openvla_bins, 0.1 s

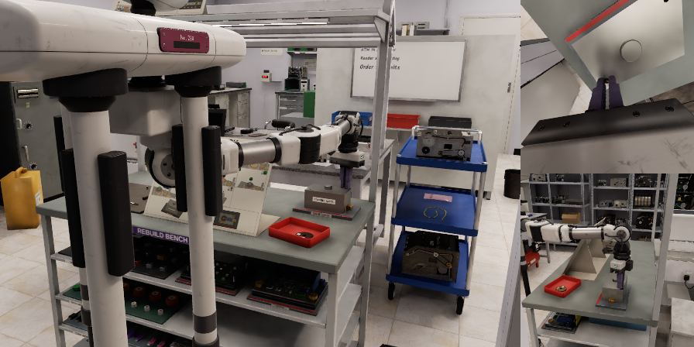R 297 40 1531, 0 97 25, -76 -16 62, 7. Base. Camera 514, 1 -97 -25

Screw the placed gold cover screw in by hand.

128 128 128 128 149 134 0 128 128 128
